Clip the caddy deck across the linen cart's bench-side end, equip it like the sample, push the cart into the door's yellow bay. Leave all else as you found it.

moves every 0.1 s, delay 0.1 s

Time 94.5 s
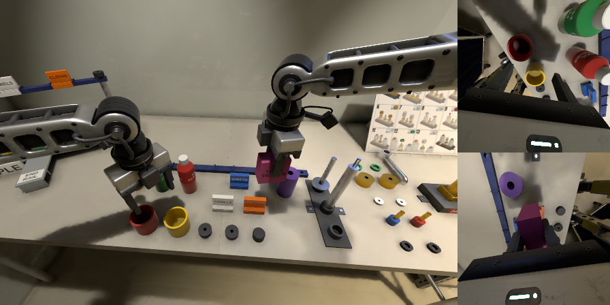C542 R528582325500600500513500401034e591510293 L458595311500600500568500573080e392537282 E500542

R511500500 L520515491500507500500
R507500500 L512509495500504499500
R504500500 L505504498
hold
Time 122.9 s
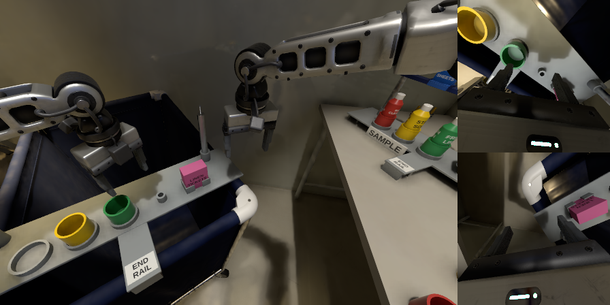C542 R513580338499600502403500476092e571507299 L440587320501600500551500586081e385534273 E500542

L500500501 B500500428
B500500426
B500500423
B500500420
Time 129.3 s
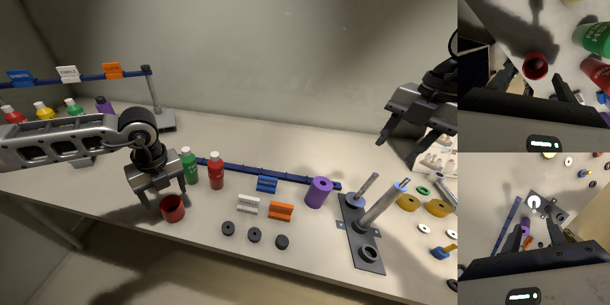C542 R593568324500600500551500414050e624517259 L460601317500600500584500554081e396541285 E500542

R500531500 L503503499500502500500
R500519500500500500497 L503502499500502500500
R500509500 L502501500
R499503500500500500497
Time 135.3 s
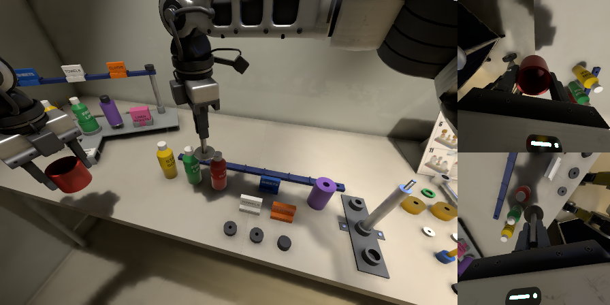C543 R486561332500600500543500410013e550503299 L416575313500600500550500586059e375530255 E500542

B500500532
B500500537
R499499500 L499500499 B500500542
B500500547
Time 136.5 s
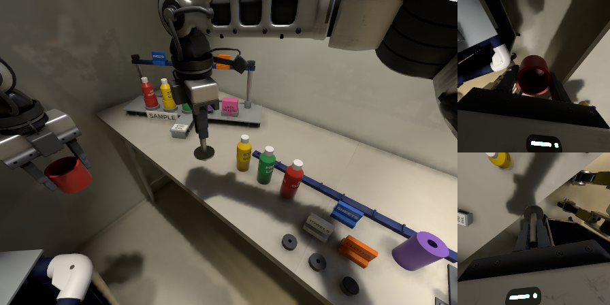C543 R486561332500600500543500410013e550503299 L416575313500600500550500587059e375530254 E500542

B500500579
B500500581
B500500582
B500500583
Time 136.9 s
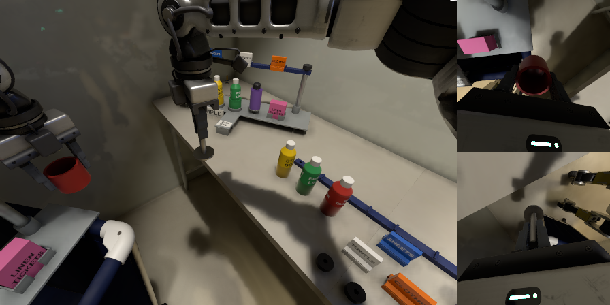C543 R485561332500600500543500410013e550503299 L415575313500600500550500587059e375530254 E500542

B500500584
B500500585
B500500584
B500500583
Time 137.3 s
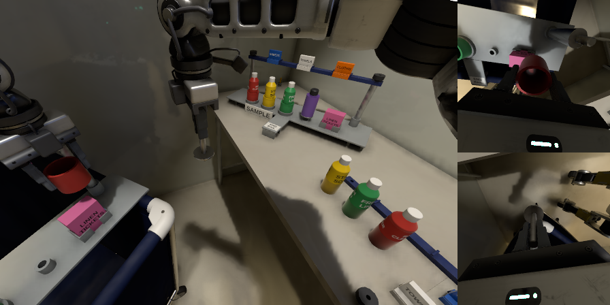C543 R485561332500600500543500410013e550503299 L415575313500600500550500587059e375530254 E500542

B500500582
B500500581
B500500579
B500500576
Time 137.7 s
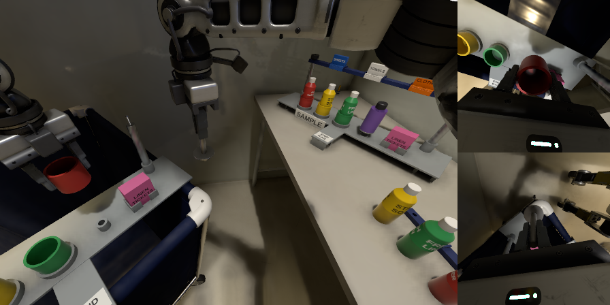C543 R485561332500600500543500410013e550503299 L415575313500600500550500587059e375530254 E500542

B500500574
B500500571
B500500567
L501500500 B500500563
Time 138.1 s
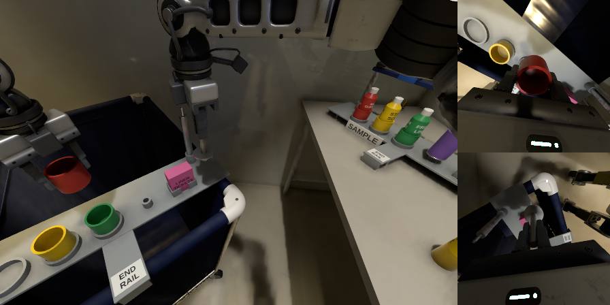C543 R485561332500600500543500410013e550503299 L415575313500600500550500587059e375530254 E500542

R501499500 B500500560
B500500556
B500500551
B500500546
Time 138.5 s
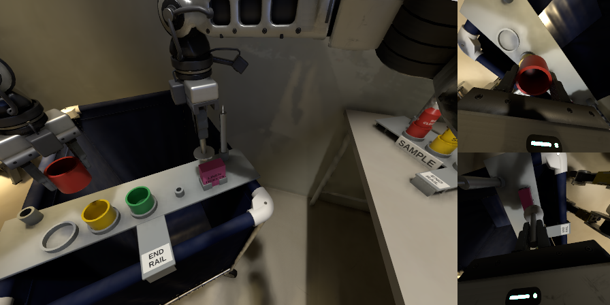C543 R485561332500600500543500410013e548503300 L416575313500600500550500587059e374530252 E500542

B500500540
B500500535
R501500500 B500500530
L501500501 B500500525
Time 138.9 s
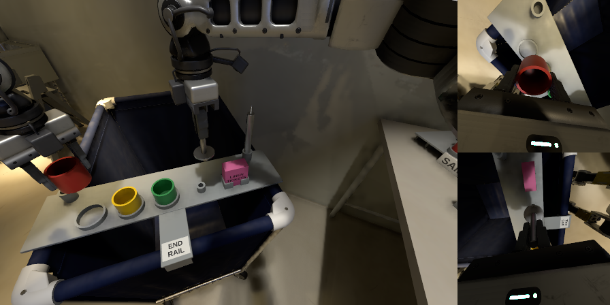C542 R486561332500600500543500410013e550503299 L416575313500600500550500587059e375530254 E500542

B500500519
B500500513
R501499500 L500499500500501500500 B500500507
hold
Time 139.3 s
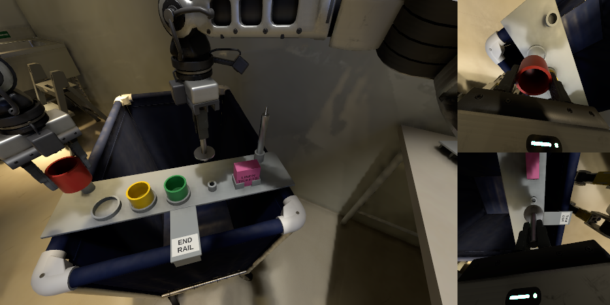C542 R486561332500600500543500410013e550503299 L416575313500600500550500587059e375530255 E500542

hold
hold
L500500500
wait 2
R501505500 L501506501
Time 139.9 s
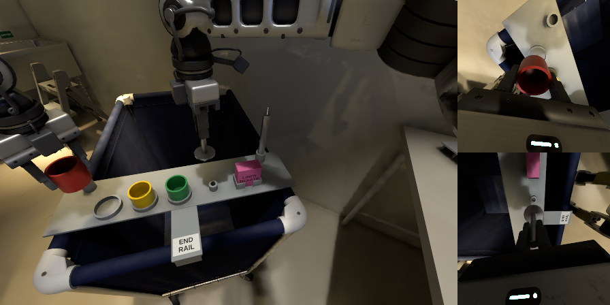C542 R486561332500600500543500410013e550503299 L416575313500600500550500586059e375530255 E500542

R503513500500501500500 L502514502
R505525501 L504527503500501500500
R506534501500502500500 L506537504500502500500
R506536501500502500500 L506540505
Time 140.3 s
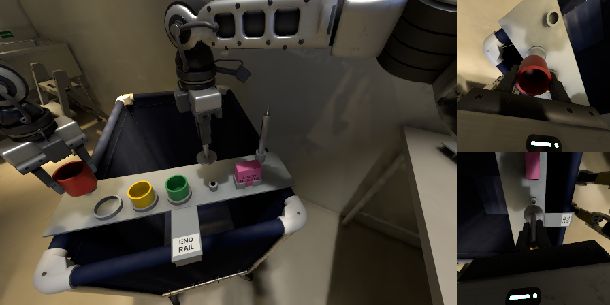C542 R487567332500600500542500409013e552506300 L417581314500600500551500586059e375532256 E500542

R506533501 L505537504501501500500
R504525500500501500500 L503527502
R501515499 L501517500
R500506500 L500508500
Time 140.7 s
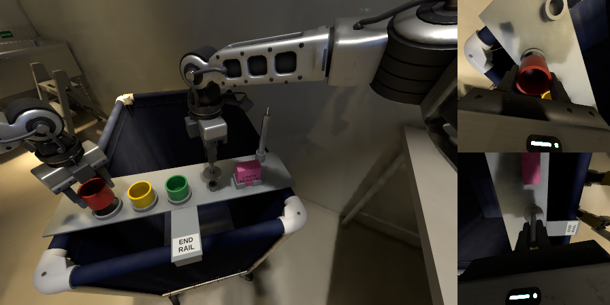C543 R489581332500600500540500408013e554513302 L419597316500600500552500585059e376536258 E500542

R500502500
hold
hold
hold
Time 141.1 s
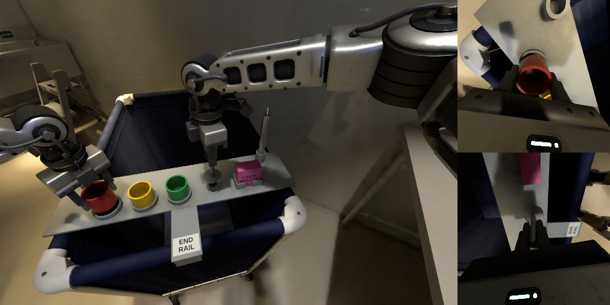C542 R489583332500600500540500408013e553514302 L419599316500600501552500585059e376537258 E500542

R500502500 L500503500499500500500
R500505500 L500506500
R500506500499500501500 L500507499
R499505500 L500507499500500499500
R499505500 L500506500
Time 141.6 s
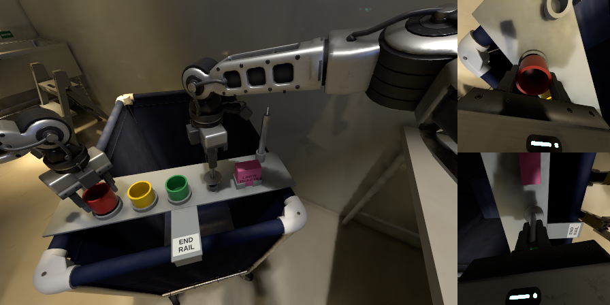C543 R489585332500600500540500408013e554515303 L419601316500600500552500585059e376537258 E500542

R500504500 L500505500
R500502500
hold
hold
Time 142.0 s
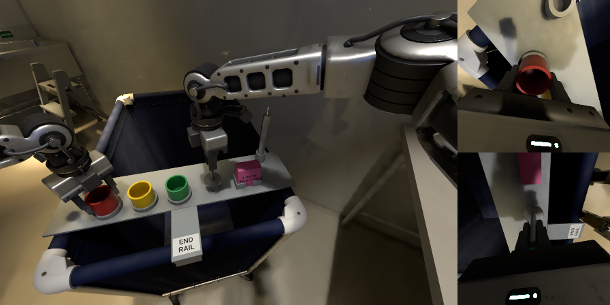C543 R489587332499600499540500408013e553516303 L419603315501600499552500585059e376538258 E500542

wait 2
R500504500 L500502500
R500509500 L500505500
R500511500 L500506500
R500509500 L500505500
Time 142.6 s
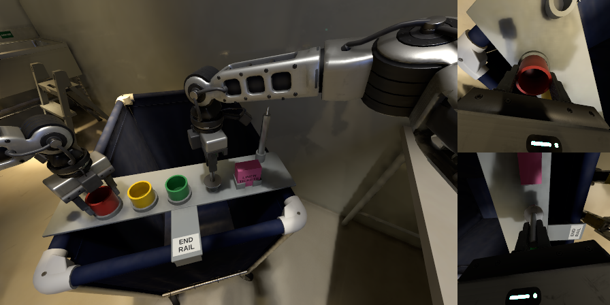C542 R489589332499600499540500408013e553517303 L419604315501600499552500585059e376538258 E500542

L500503500
R500501500
hold
hold
R500501500500500500527 L500501500500500500521
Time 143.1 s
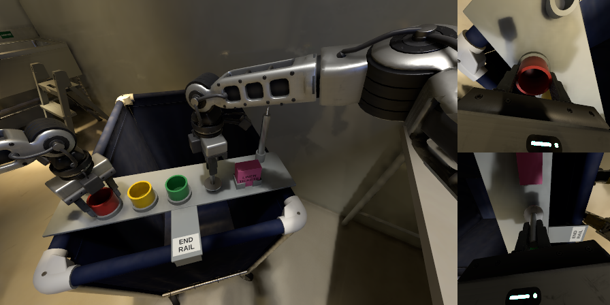C542 R489591333499600499540500408013e553518304 L419606316501600500552500585059e377538259 E500542

hold
hold
hold
R500498500 L500497500
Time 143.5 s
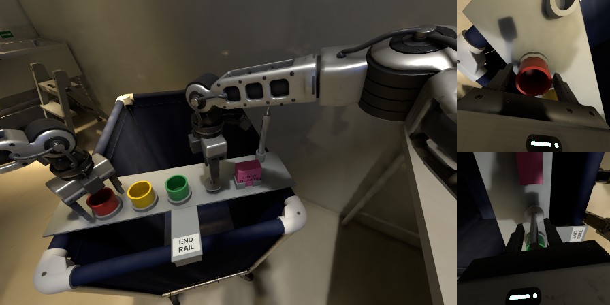C542 R489592332499600499540500408040e553518303 L419606316500600500552500585080e377539258 E500542

R500494500 L500492500
R500488500 L500483500
R500482500 L500473500
R500477500 L500464500
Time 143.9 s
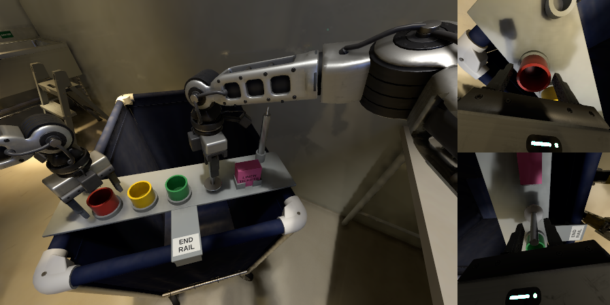C542 R489589332499600499540500408040e553517303 L419602316501600500553500585080e376538258 E500542

R500474500 L499457500
R500474500e500484496 L500457500e500487501
R500475500 L500461500
R500480500 L500470500
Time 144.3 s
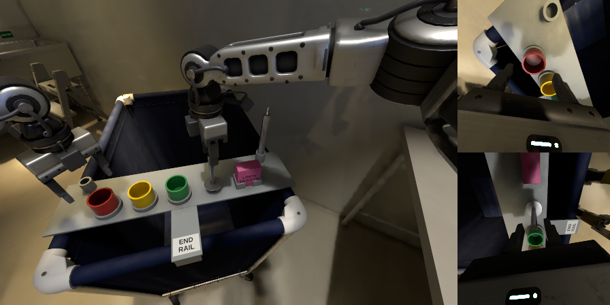C542 R489578332499600499540500408040e554511302 L419585316501600500552500585080e376533258 E500542

R500486500 L500481501
R500493500 L500490501
R500497500 L500496500
hold
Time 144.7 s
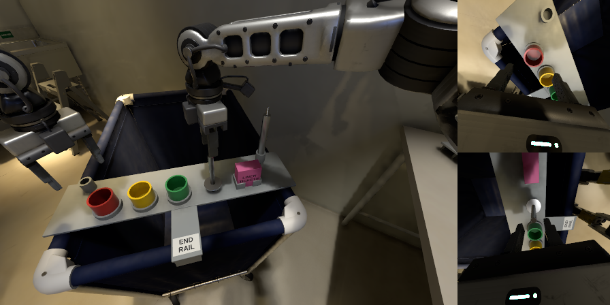C542 R489572332499600499540500408040e554508301 L419575316501600500553500585080e376531258 E500542

hold
hold
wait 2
R500501500 L500500501
hold
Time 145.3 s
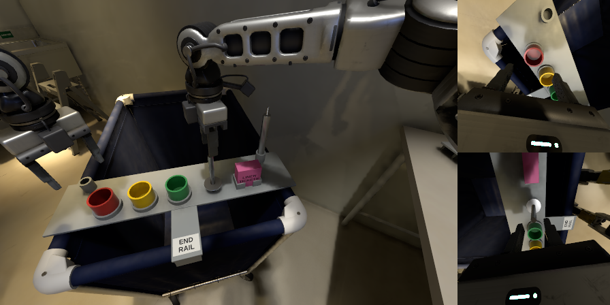C542 R489572332499600499540500408040e554508301 L419575316501600500552500585080e376531258 E500542

hold
hold
B500500499
B500500495
B500500489
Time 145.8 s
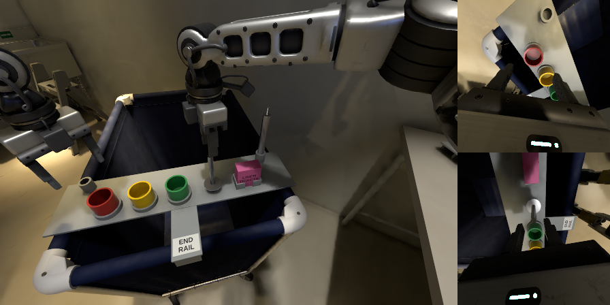C542 R489572332499600499540500408040e554508301 L419575316501600500552500585080e376531258 E500542

R500500500 L500500500 B500500482
B500500477
B500500471
B500500466
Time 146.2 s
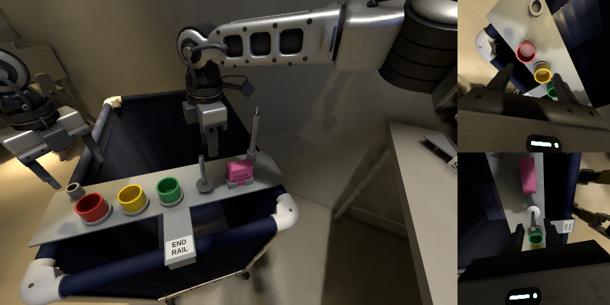C542 R489572332499600499540500408040e553508302 L419575316501600500552500585080e376531257 E500542

R501500500 L501500501 B500500461
B500500456
B500500450
B500500446
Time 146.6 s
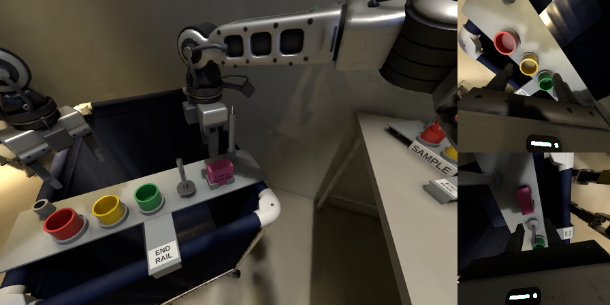C542 R489572332499600499540500408040e552508302 L419575316501600500552500585080e376531256 E500542

B500500442
B500500437
R501500500 L500500500500501500500 B500500433
B500500430
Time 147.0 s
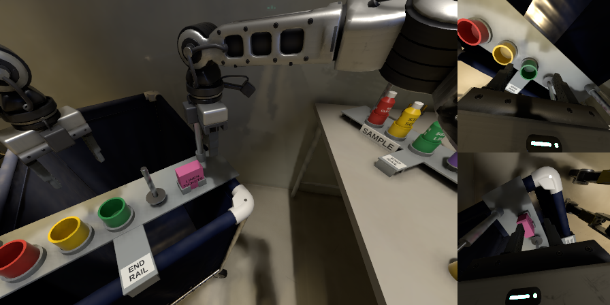C542 R489572332499600499540500408040e552508302 L419575316501600500553500585080e375531256 E500542

B500500427
B500500425
L501500500 B500500422
B500500420
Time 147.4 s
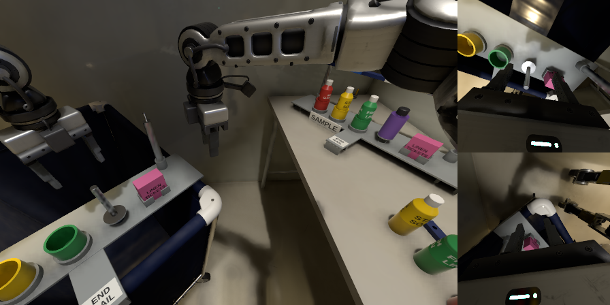C542 R490572332499600499540500408040e552508303 L419575316501600499553500585080e375531255 E500542

B500500418
L500500500 B500500417
B500500416
B500500416
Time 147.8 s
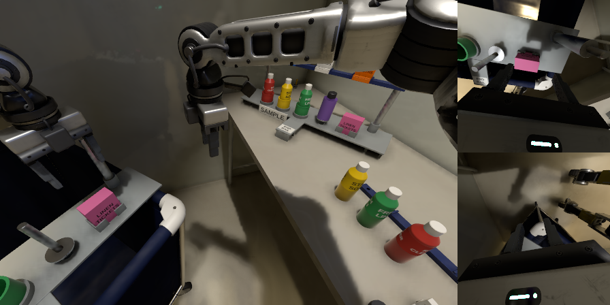C542 R490572332499600499540500408040e552508303 L419575316501600499553500585080e375531255 E500542

B500500416
B500500417
B500500417
B500500418
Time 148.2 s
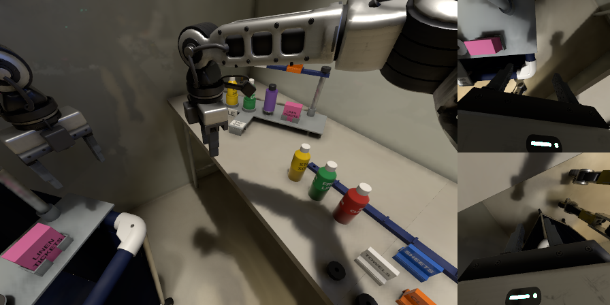C543 R490572332499600499540500408040e552508303 L419575316501600499553500585080e375531255 E500542

B500500420
B500500423
B500500425
B500500427
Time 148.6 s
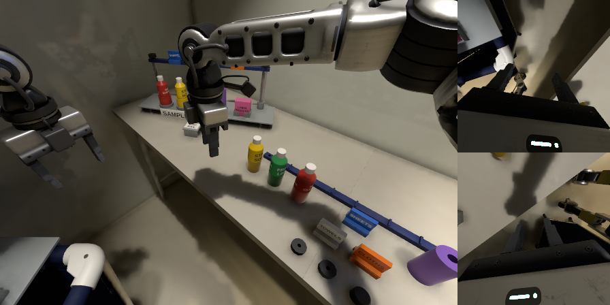C542 R490572332499600499540500408040e552508302 L419575316501600499553500585080e375531256 E500542

B500500431
B500500434
B500500438
B500500442
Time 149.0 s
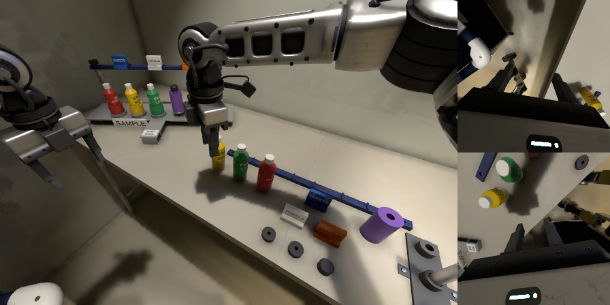C542 R490572332499600499540500408040e552508302 L419575316501600499553500585080e375531256 E500542

B500500447
L499500499 B500500452
R499500500 B500500456
B500500461
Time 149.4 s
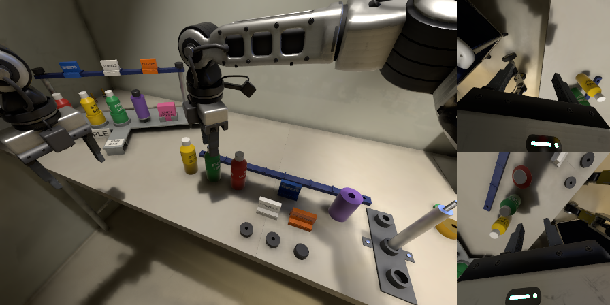C542 R490572332499600499540500408040e553508302 L419575316501600499553500585080e376531257 E500542

B500500467
B500500473
B500500478
B500500483
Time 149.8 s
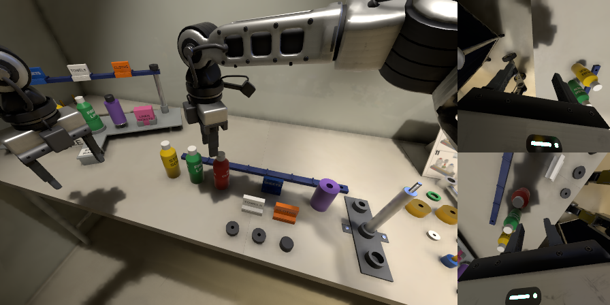C542 R489572332499600499540500408040e553508301 L419575316501600499553500585080e376531258 E500542

R499500500 L499500499500499500500 B500500489
hold
hold
hold
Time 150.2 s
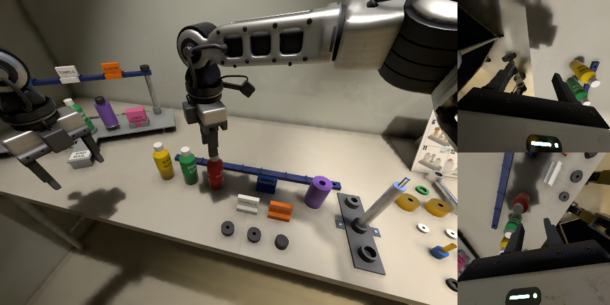C542 R489572332499600499540500408040e554508301 L419575316500600499552500585080e376531259 E500542

hold
R506502500500501500532 L505500502500501500488
R513504499500502500500 L512501504500502500500
R524507498500504500500 L523502509500504500500
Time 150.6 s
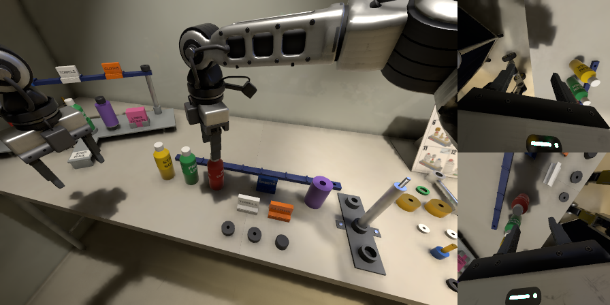C542 R491572332499600499539500408071e555508301 L420575316501600499553500585068e377531259 E500542

R534509498500506500500 L532503513500506500500
R543511498500508500500 L540503515500508500500
R547513497500509500500 L545503517500509500500
R548514496500509500500 L547504518500509500500
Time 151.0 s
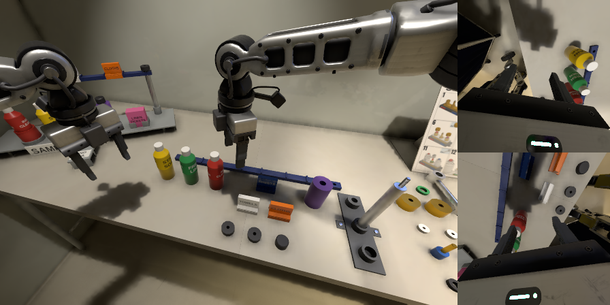C542 R507577331499600500529500404072e568508300 L435576322500600499562500579068e382532270 E500542

R548514496500508499500e539501488 L547504517501508500500
R549514497500508499500e537502486 L546504517501508500500
R549513497500509500500e538503483 L546504518501509500500
R549514497499509500500 L546504518500509500500
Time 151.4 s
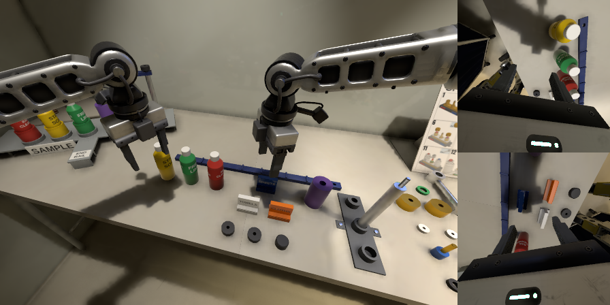C542 R528583330500600500517500401072e586509295 L456578330500600499571500570068e396533286 E500542

R548514496499509500500 L546503517500509500500
R548514496500509499500 L546503517501509500500
R548513496500508499500 L545503517501509499500
R544512497500507500500 L541503516500508499500
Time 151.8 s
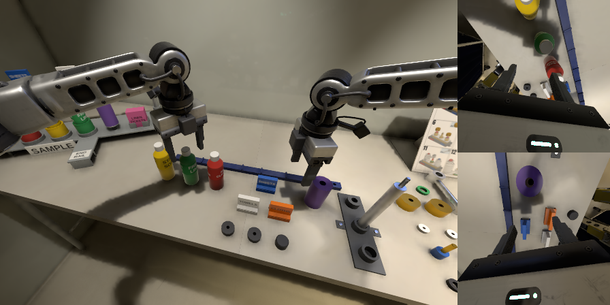C542 R550589328500600500503500400072e602513286 L476580337500600500580501560068e414533298 E500542

R538511498500507500500 L536503514500507500500
R526508498500505499500 L526502510501505500500
R516505498500503499500 L515502506
R507502499 L506501502
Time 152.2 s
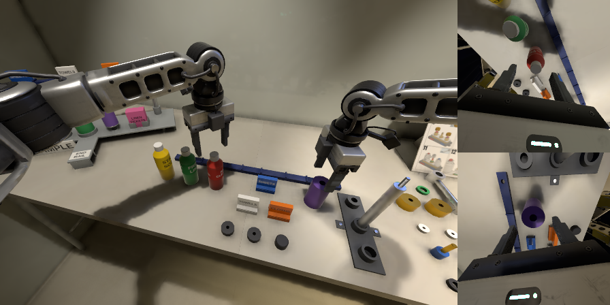C542 R564593327500600500494500400072e611517278 L490581343500600500585500552068e429533303 E500542

hold
L500500500500501500500
hold
L500500500500500500500
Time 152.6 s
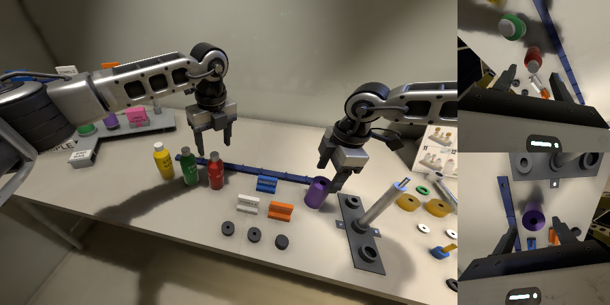C542 R565594327500600500493500400072e613517277 L491581343500600500586500551068e431533303 E500542

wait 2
R500504500e498499502 L499507500
R500510501e498501503 L499515500
R500519501e497505505 L499528500
R500527500 L500537500
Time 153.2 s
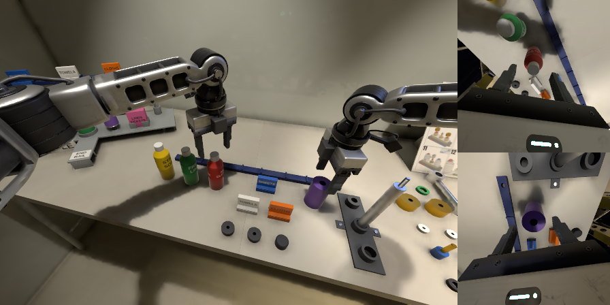C542 R565596327500600500494500400072e612517278 L491584343500600500586500552068e431534303 E500542

R500527500500501501500 L500539500
R500523500 L500535500
R500517500500500500500 L500526499
R500512500 L500517500
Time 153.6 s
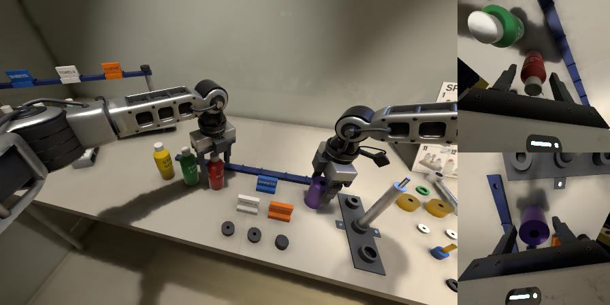C542 R565607327499600500493500400072e611522280 L491600343500600500586500552068e431542302 E500542

R500506500 L500508500
hold
hold
hold
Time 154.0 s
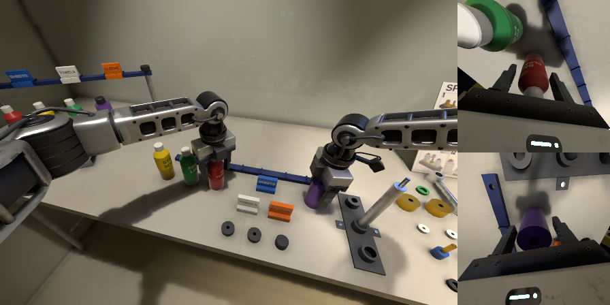C542 R565610327500600500493500400072e610523281 L491605343500600500586500552068e431544302 E500542

hold
R500500500500500500497 L500500500500500500497
hold
R500500500500500500497 L500500500500500500497
hold
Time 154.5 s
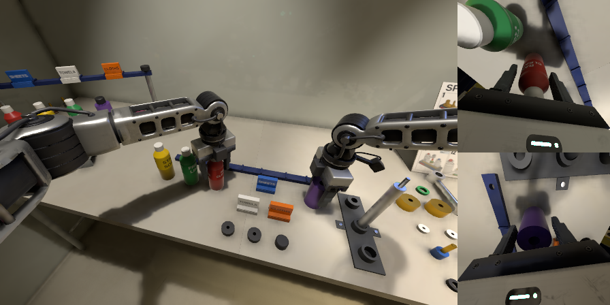C542 R565610327500600500493500400069e610523281 L491605343500600500586500552065e431544302 E500542

R500500500500500500497 L500500500500500500497
hold
R500500500500500500497 L500500500500500500497
hold
